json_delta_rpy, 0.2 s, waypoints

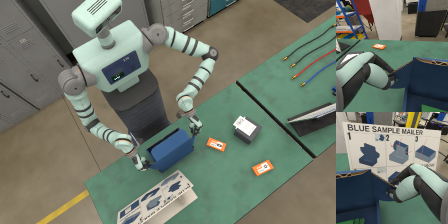R 473 -150 185, 27 52 -81, 82 -56 -8, 0, tips 9 34 102, 14 43 103, 5 40 54. L 469 140 186, 28 -51 -81, -80 -59 9, 0, tips 9 -35 102, 14 -44 103, 5 -38 53. Base. Camera 796 -105 1320, -41 16 -90, 55 83 -11

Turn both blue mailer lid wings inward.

{"right": {"position": {"x": -6.9, "y": 13.8, "z": -0.2}, "rotation": {"roll": 1.4, "pitch": 0.4, "yaw": -7.0}, "thumb": {"thumb_x": 7.0, "thumb_y": 21.7, "thumb_z": -10.8}, "index": {"index_x": 4.5, "index_y": -20.7, "index_z": -12.1}, "middle": {"middle_x": 0.0, "middle_y": -1.8, "middle_z": -1.1}}, "left": {"position": {"x": -6.6, "y": -14.2, "z": -0.3}, "rotation": {"roll": -1.1, "pitch": 0.3, "yaw": 7.0}, "thumb": {"thumb_x": 6.2, "thumb_y": -21.0, "thumb_z": -11.1}, "index": {"index_x": 4.7, "index_y": 19.7, "index_z": -11.6}, "middle": {"middle_x": -0.1, "middle_y": 0.2, "middle_z": -0.3}}, "base": {"forward": 0.1, "left": 0.0, "turn_left": 0.0}}
